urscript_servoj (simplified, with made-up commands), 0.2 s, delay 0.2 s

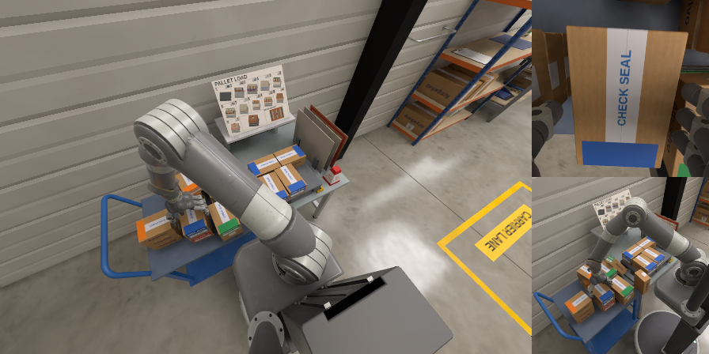R joints -35 46 3 105 -13 34 121, 478 327 171, -1 1 -100, 2 -100 -1, 128, tips 0 -77 176, 30 74 178, 0 75 178, -30 75 178. Torso joints 845. Base. Camera 5 127 1002, 51 -24 -82, -42 -91 0
servoj([-0.6107, 0.8010, 0.0593, 1.8322, -0.2211, 0.5942, 2.1082])
rq_move(41)
set_thumb([0.000, -0.077, 0.176])
set_index([0.030, 0.074, 0.178])
set_middle([0.000, 0.075, 0.178])
set_ring([-0.030, 0.075, 0.178])
set_torso([0.845])
set_base([0.000, 0.000, 0.0000])

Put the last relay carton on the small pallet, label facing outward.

servoj([-0.6070, 0.8726, 0.0626, 1.8115, -0.2250, 0.5311, 2.1407])
rq_move(48)
set_thumb([0.000, -0.073, 0.176])
set_index([0.030, 0.071, 0.178])
set_middle([0.000, 0.072, 0.178])
set_ring([-0.030, 0.070, 0.178])
set_base([0.000, 0.000, -0.0002])
